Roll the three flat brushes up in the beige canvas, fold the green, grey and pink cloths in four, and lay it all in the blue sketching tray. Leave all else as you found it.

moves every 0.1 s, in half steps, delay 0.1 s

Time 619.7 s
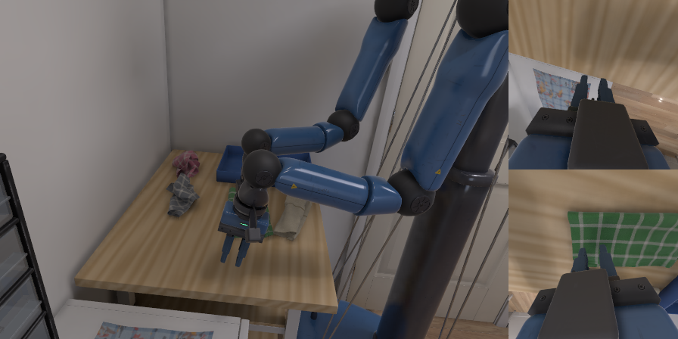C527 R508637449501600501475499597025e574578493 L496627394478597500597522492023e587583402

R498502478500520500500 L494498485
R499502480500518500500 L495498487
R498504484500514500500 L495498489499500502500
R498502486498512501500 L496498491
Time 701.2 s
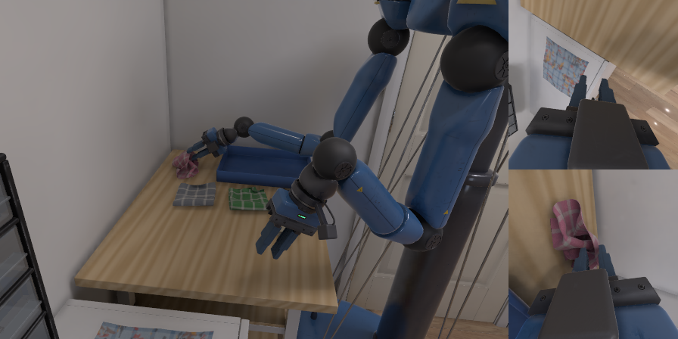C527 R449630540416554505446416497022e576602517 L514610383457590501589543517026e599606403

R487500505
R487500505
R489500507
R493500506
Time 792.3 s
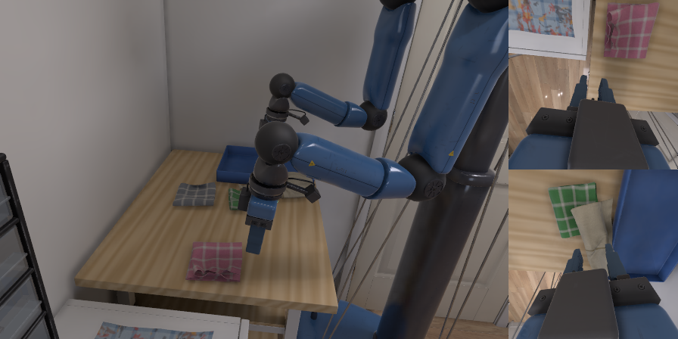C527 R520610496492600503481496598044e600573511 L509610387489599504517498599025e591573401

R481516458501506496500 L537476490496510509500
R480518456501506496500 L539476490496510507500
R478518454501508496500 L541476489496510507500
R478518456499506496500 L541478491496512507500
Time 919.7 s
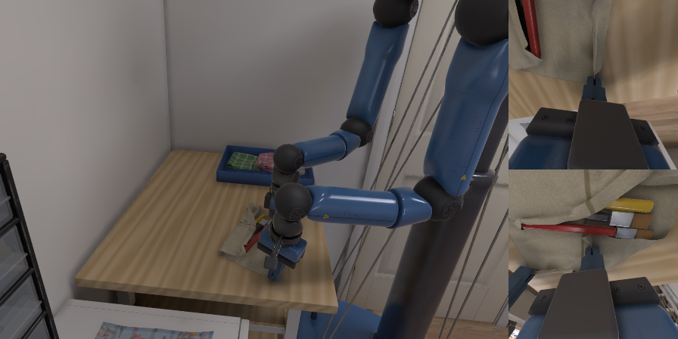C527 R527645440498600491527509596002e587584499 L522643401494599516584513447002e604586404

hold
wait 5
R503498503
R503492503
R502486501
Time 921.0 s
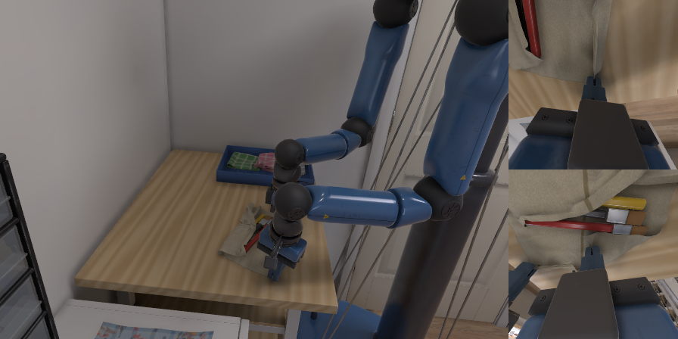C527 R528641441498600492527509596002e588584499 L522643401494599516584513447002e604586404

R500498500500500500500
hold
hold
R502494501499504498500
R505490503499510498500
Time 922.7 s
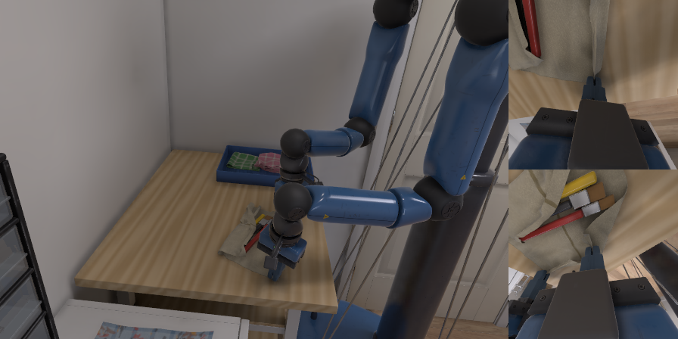C527 R534635443504600492566503575002e590585502 L522643401494599516584513447002e604586404

R514500505503522495500
R513500503503522495500
R513498503501522496500
R513498503500524494500
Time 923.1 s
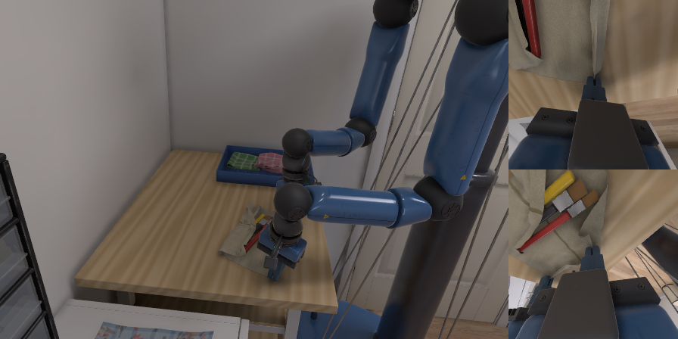C527 R537635444507600493578499563002e591585503 L522643401494599516584513447002e604586404

R513500503500524494500
R513500503503522495500
R513500503503522495500
R513502503503524495500
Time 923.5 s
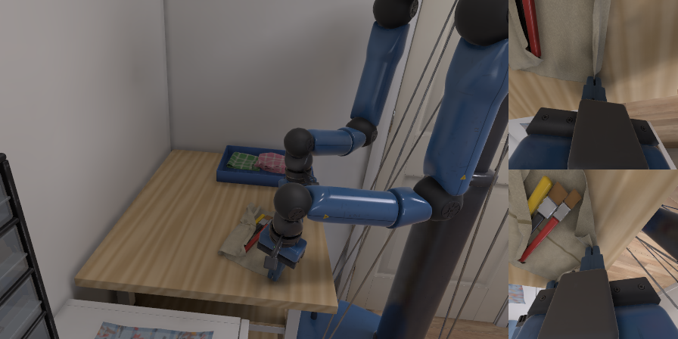C527 R540635445509599493588495548002e593585504 L522643401494599516584513447002e604586404

R513504503505526497500
R515506502505526497500
R516508504505524497500
R516510504503524497500
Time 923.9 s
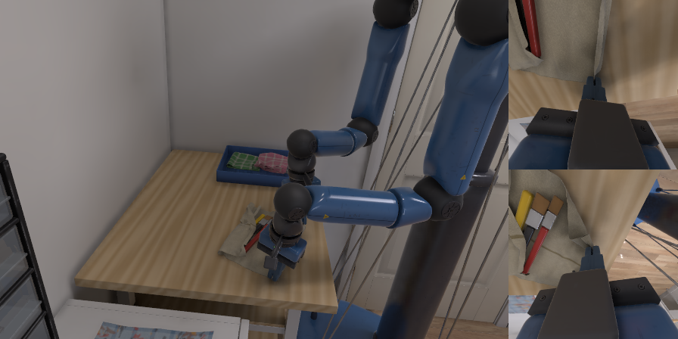C527 R543636445511599494595491530002e594585504 L522643401494599516584513447002e604586404

R513510503503524497500
R513510501503524497500
R513512501505520497500
R511512501503518497500
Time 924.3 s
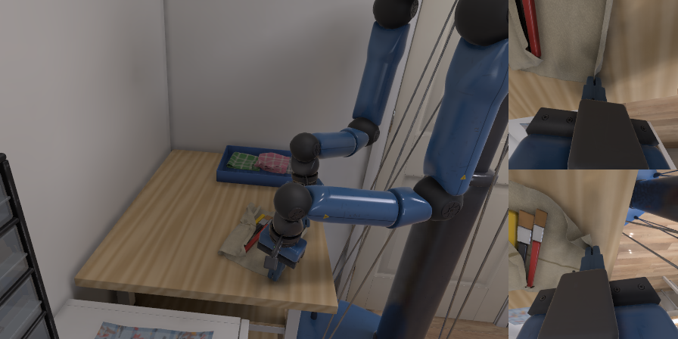C527 R546638446512599495599489512002e595586506 L522643401494599516584513447002e604586404

R510512499501518498500
R511512501501516498500
R509512502502514499500
R508514500502514499500
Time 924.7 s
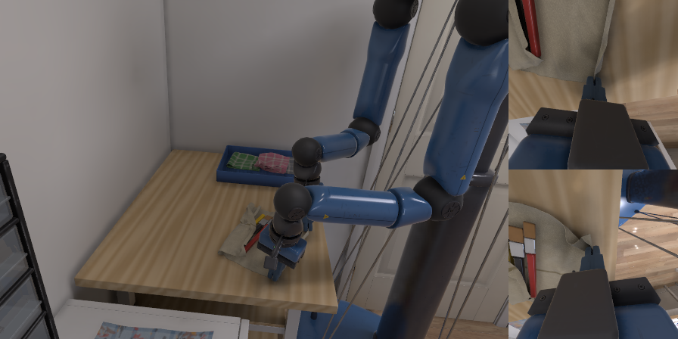C527 R548641446513599495599486498002e596586506 L522643401494599516584513447002e604586404

R506512500502512499500
R504508501502508499500
hold
hold
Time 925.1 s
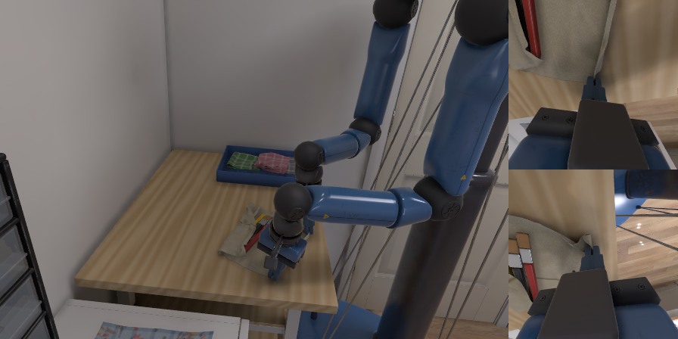C527 R550643446513599495598486489002e597586507 L522643401494599516584513447002e604586404

hold
R500500500500500500510
R500500500500500500506
R501500502500500500508
hold
R500500500500500500507
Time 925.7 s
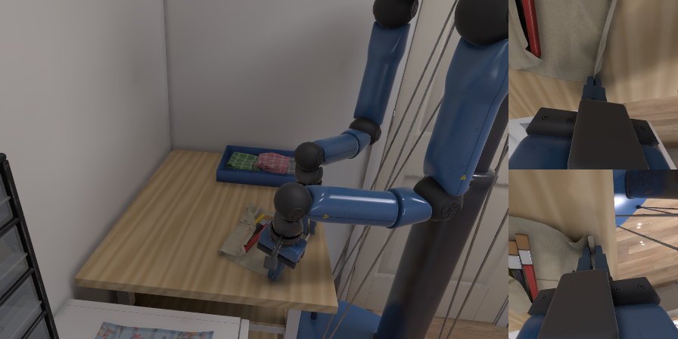C527 R550644446513599495598486489008e597586507 L522643401494599516584513447002e604586404

hold
R500500500
hold
R500500500500500500505
hold
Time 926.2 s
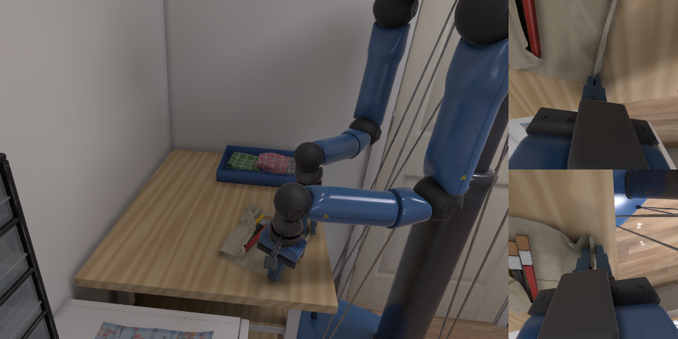C527 R550644446513599495598486489015e597586507 L522643401494599516584513447002e604586404

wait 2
R502500499
R506500498
R509498496
R513498493
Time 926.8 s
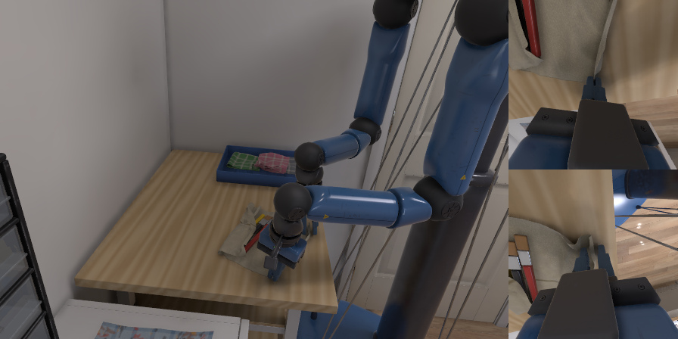C527 R550644446513599495598486489020e597586507 L522643401494599516584513447002e604586404

R514500492
R511500493
R507496496
R504488499
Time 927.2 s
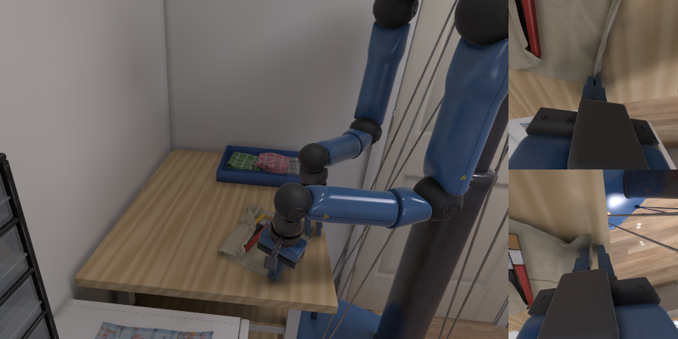C527 R553644445513599495598486489020e598586508 L522643401494599516584513447002e604586404

R500480500
R500472500
R500470500
R500474500
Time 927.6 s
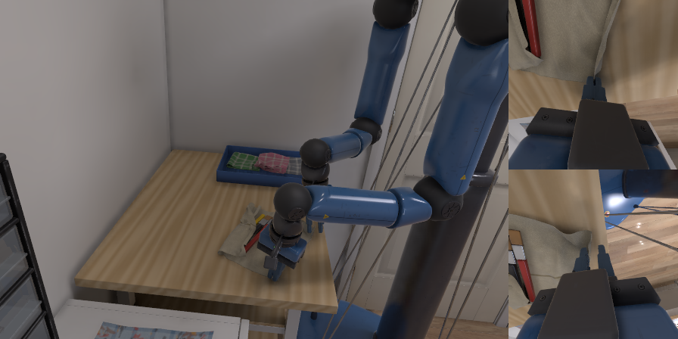C527 R553639444513599495598486489020e598586508 L522643401494599516584513447002e604586404

R498482499500498500506
R495490497500494500500
R493496496500490500512
R488498493501484502500
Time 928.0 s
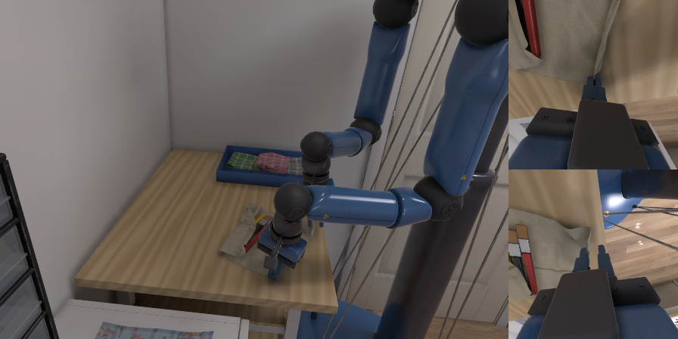C527 R553635444513599495599486491020e597586507 L522643401494599516584513447002e604586404

R485498490499480502515
R480498489499474502500
R476498488499470504506
R474498486499468504500
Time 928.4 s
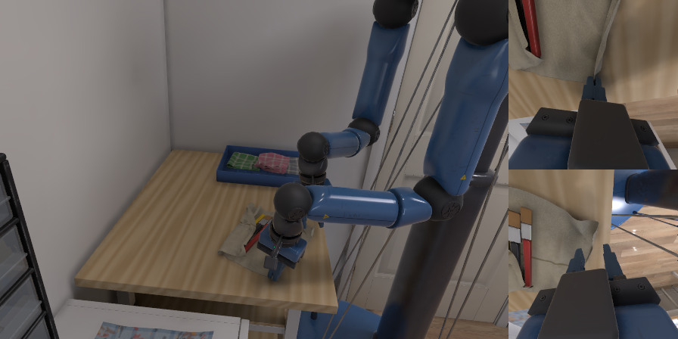C527 R550635442512599497599488506037e594585504 L522643401494599516584513447002e604586404

R472498487499466504505
R470498487499464504500
R470500487499464504506
R470500489500464506500
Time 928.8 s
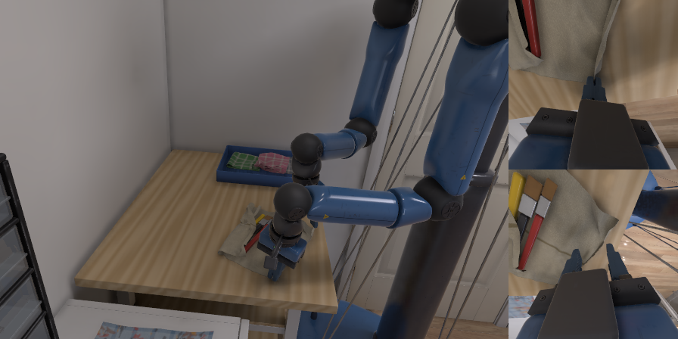C527 R543635439510600499594491532048e590585499 L522643401494599516584513447002e604586404

R471498491499466504506
R471498493499468504500
R468500496497468505503
R467504498499470504500
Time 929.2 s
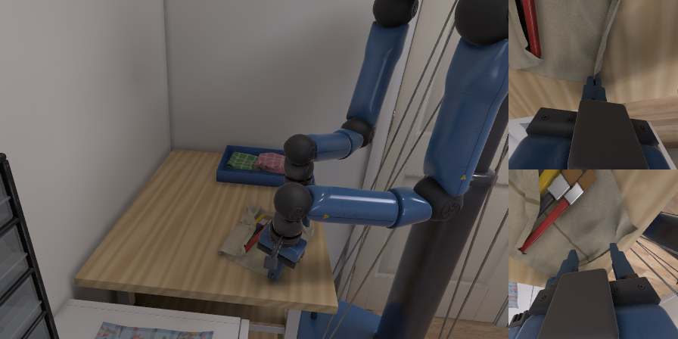C527 R537635437506600501583495556060e586584496 L522643401494599516584513447002e604586404

R465508499499470504504
R462512498499466504500
R463514499499468504503
R463514499499470504500
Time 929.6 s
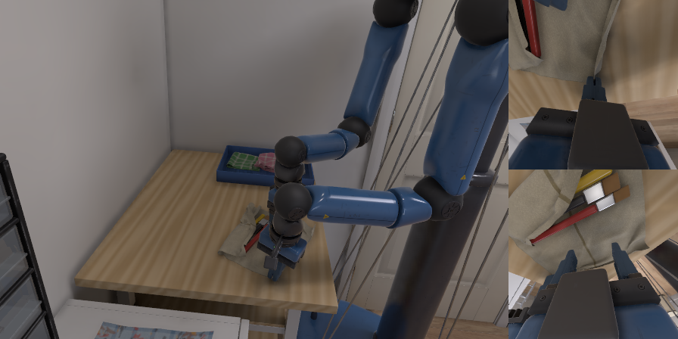C527 R529637436503600501567497574067e583582493 L522643401494599516584513447002e604586404

R469516500499476504504
R475516500499484502500
R484514500500490500500
R490514501
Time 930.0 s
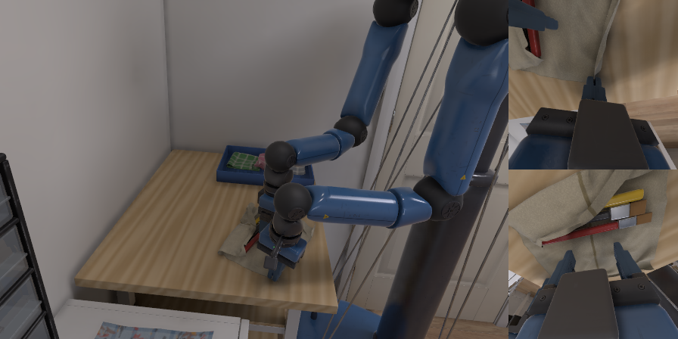C527 R522640436501600500552499585074e579581491 L522643401494599516584513447002e604586404

R496512501
R497512503
R497510503
R499508502
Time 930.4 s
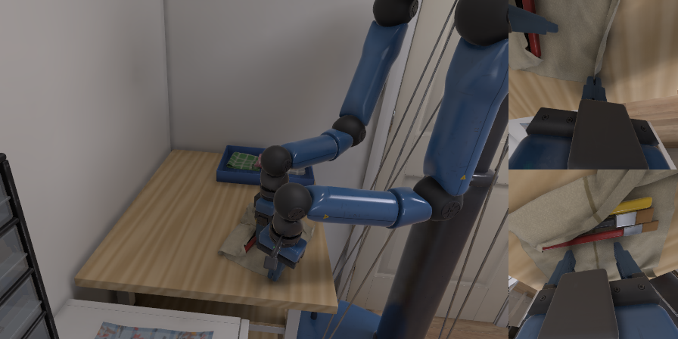C527 R520643437501600501550499586074e578581491 L522643401494599516584513447002e604586404

hold
hold
hold
R498500501
R496500501
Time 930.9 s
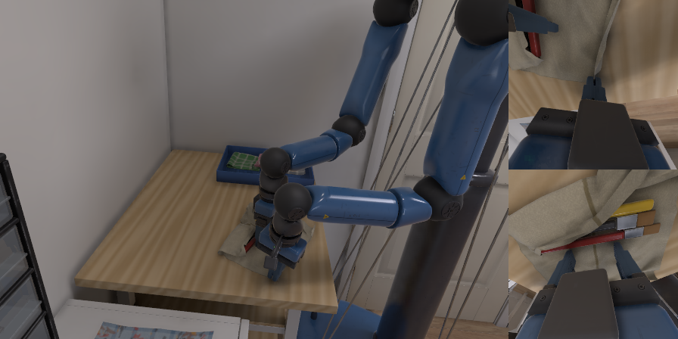C527 R520644437501600501551499586074e578581491 L522643401494599516584513447002e604586404

R495500503
R493500504
R491498504
R491498506
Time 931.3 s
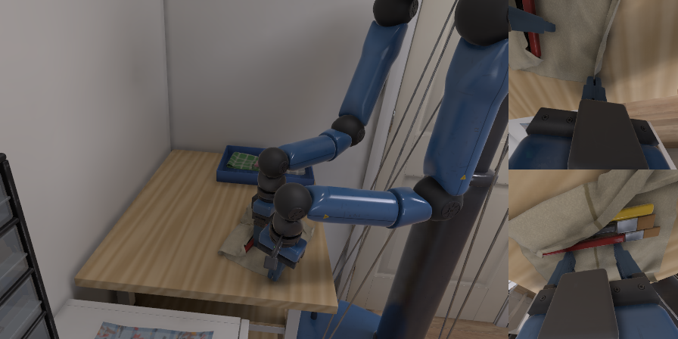C527 R518644438501600501551499586074e578581490 L522643401494599516584513447002e604586404

R491500506
R491500506
R489500507
R489500507
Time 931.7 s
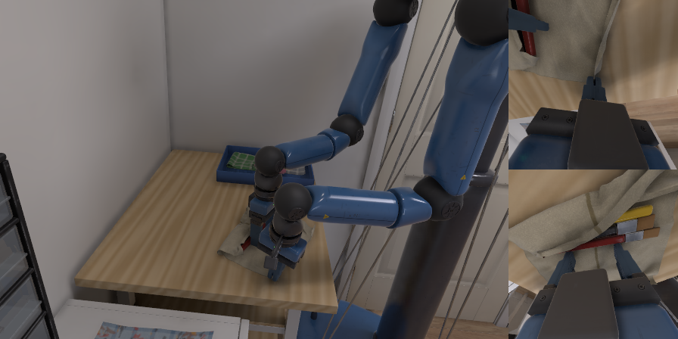C527 R516644439501600500551499586074e577580491 L522643401494599516584513447002e604586404

R487500507
R487500507
R489500507
R489498507
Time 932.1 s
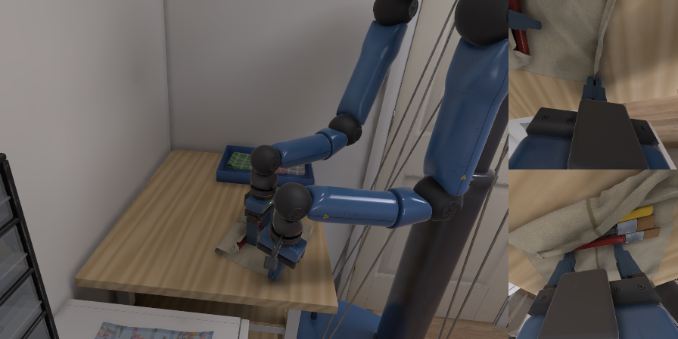C527 R514644441501600501551499586074e575580490 L522643401494599516584513447002e604586404

R489498507
R489500507
R491500504
R493500504
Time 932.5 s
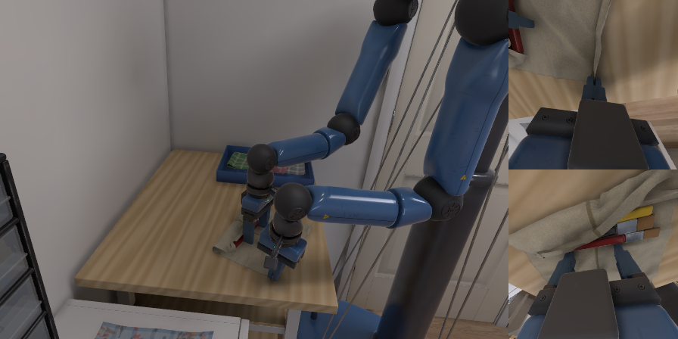C527 R511644442501600500551499586074e574580490 L522643401494599516584513447002e604586404

R493500504
R495500503
R497498503
hold
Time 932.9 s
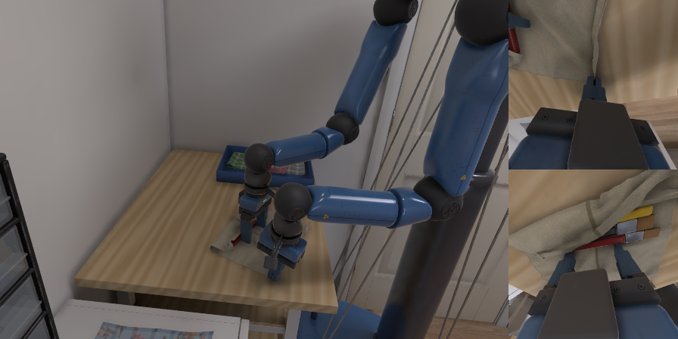C527 R510644443501600501551499586074e573579490 L522643401494599516584513447002e604586404

hold
R500500500
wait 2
R504498499
R506498498
R508496498
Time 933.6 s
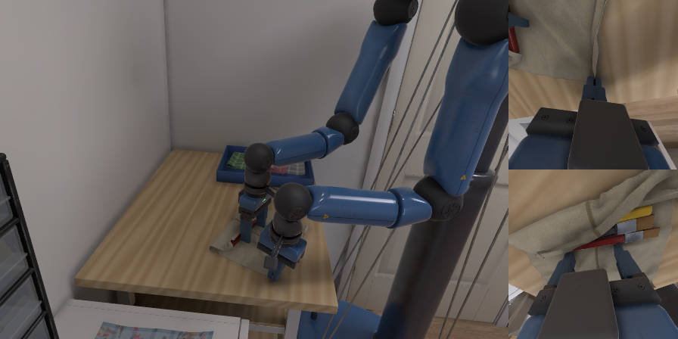C527 R510644443501600501551499586074e573579490 L522643401494599516584513447002e604586404

R508494498
R505484497
R503474497
R502468499
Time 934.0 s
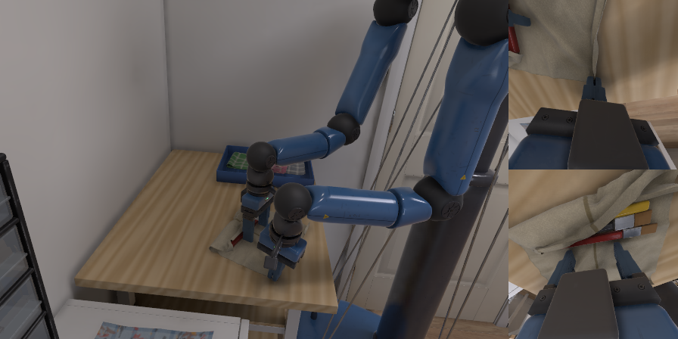C527 R511642442501600501551499586074e574580491 L522643401494599516584513447002e604586404

R500470500500500500496
R499480502500498500500
R499492504500494500494
R500496506500490500500
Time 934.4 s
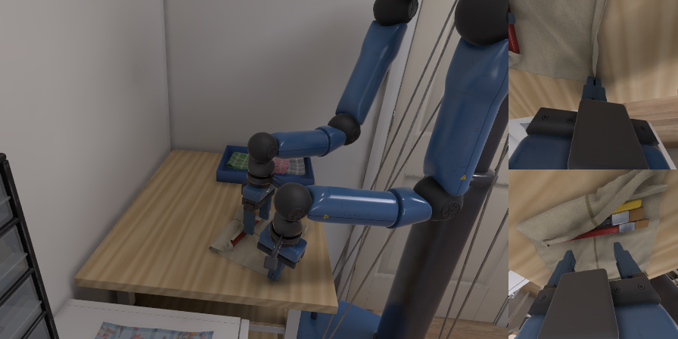C527 R511637442500600500550499587074e574580491 L522643401494599516584513447002e604586404

R499496511500486500500
R498496515500482500494
R496498518500478500500
R497498519500476500497
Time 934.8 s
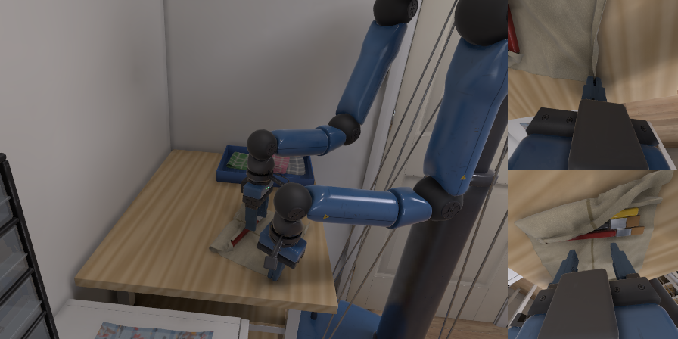C527 R511636444501600500541499591062e575580492 L522643401494599516584513447002e604586404

R498496523500474500494
R496496524500470500496
R494498526500468500495
R494498526500468500500
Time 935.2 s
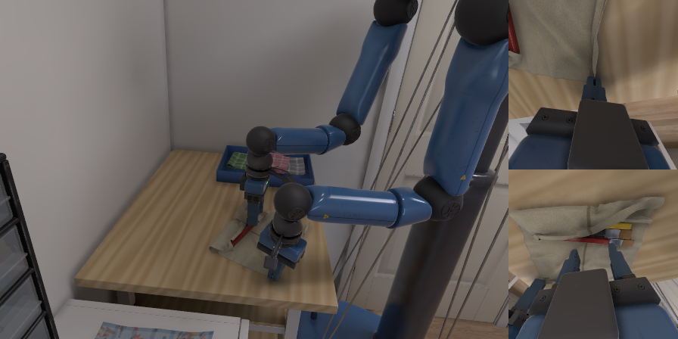C527 R510635449500600500521500598055e576581494 L522643401494599516584513447002e604586404

R497498528500466500496
R497500528500466500500
R497500528500466500497
R495498528500466500500
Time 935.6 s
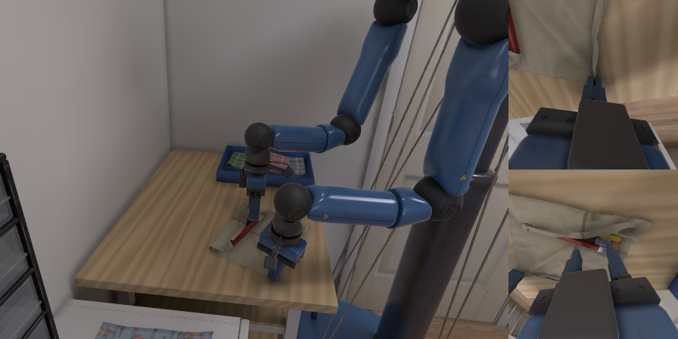C527 R509635455500600500495500600047e577582497 L522643401494599516584513447002e604586404

R495498528500468500496
R496500526500470500500
R498500525500470500500
R498500525500470500500
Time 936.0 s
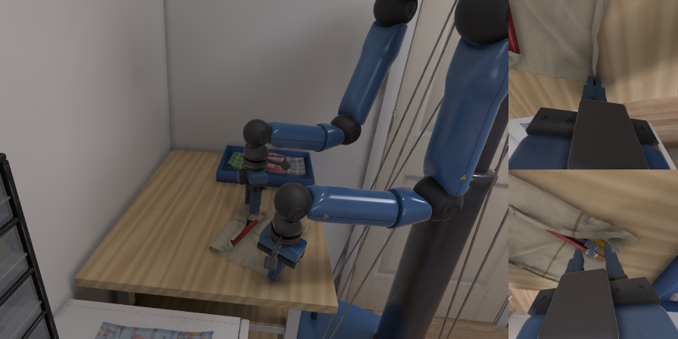C527 R508635461500600500471500596040e578582499 L522643401494599516584513447002e604586404

R496500526500470500496
R497500528500468500500
R498502532500466500500
R497504534502464499500
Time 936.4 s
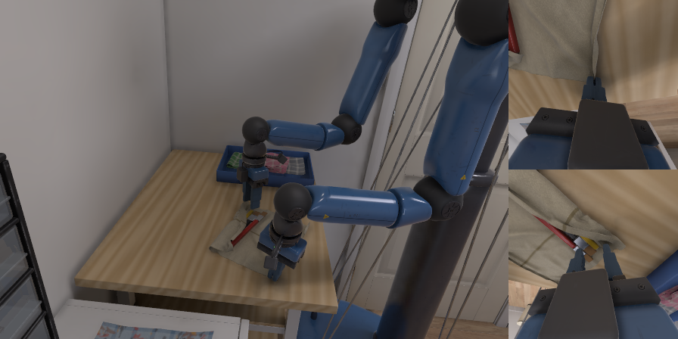C527 R507635467501600500449501586036e579583501 L522643401494599516584513447002e604586404

R497504534502464501496
R498504532501466502500
R498504532500466500500
R497504530500468500500
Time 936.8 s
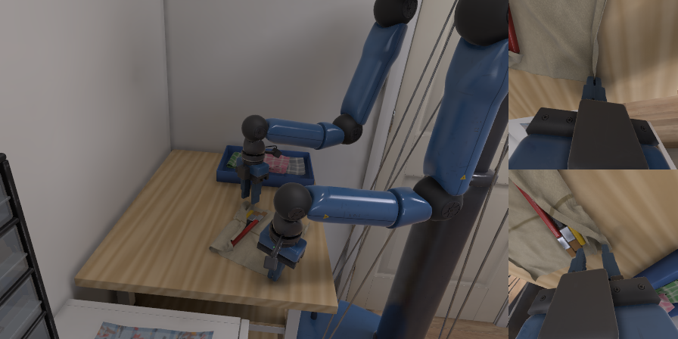C527 R507636474500600500428500569032e581584503 L522643401494599516584513447002e604586404

R497504528500472500496
R498504523500476500500
R499502519500480500500
R499502513500486500500
